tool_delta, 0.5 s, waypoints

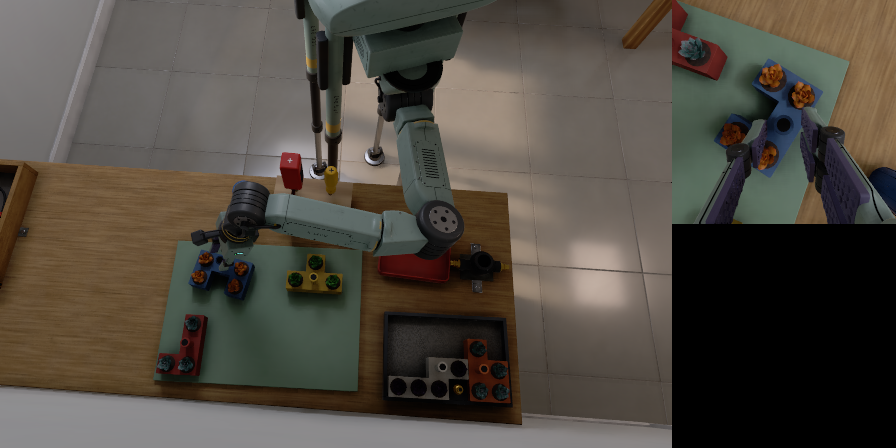R -250 983 281, -39 91 -12, -29 0 96, 33. Base. Camera 1085, 1 94 34, 100 -1 0

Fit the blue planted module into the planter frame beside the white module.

R500500520500500500499
